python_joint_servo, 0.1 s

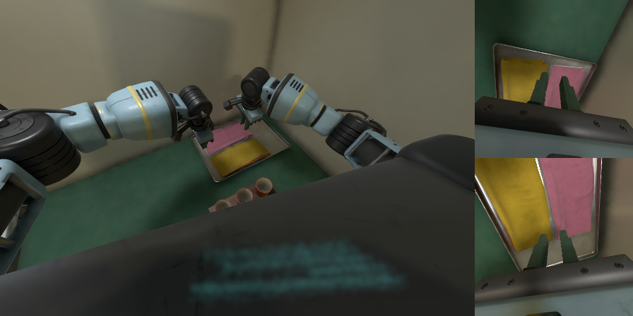R joints 75 29 -59 79 57 -89 -64, 592 -199 143, 21 6 -98, 94 25 22, 22. L joints 101 4 -102 72 -102 76 -5, 543 -10 144, 21 6 -98, 95 24 22, 22. Torso joints 494. Base. Camera 116 -22 608, 56 -17 -81, -29 -96 0
right.servo_j([1.306, 0.505, -1.025, 1.387, 0.990, -1.552, -1.120])
right.gripper.move(0.022)
left.servo_j([1.755, 0.071, -1.787, 1.259, -1.774, 1.325, -0.080])
left.gripper.move(0.022)
torso.move(0.494)
base.move(0.000, 0.000, 0.000)

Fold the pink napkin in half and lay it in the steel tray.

right.servo_j([1.305, 0.507, -1.025, 1.389, 0.990, -1.551, -1.119])
left.servo_j([1.756, 0.070, -1.787, 1.260, -1.775, 1.325, -0.078])
base.move(-0.049, 0.018, 0.028)
